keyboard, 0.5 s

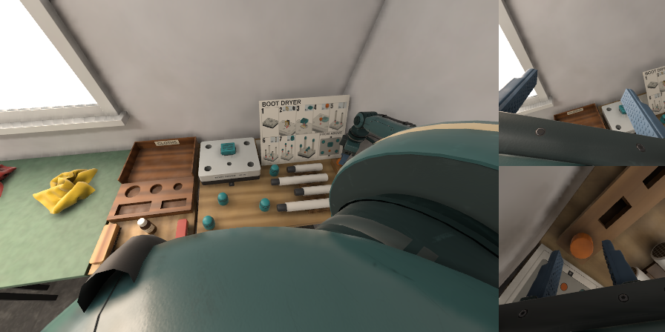R 439 573 525, 3 100 1, -49 3 -87, 52. L -330 1 183, 6 18 98, 92 38 -13, 110. Base. Head -32 50. Camera 1419, 0 77 64, 100 0 0

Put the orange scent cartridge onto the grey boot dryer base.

R> f19
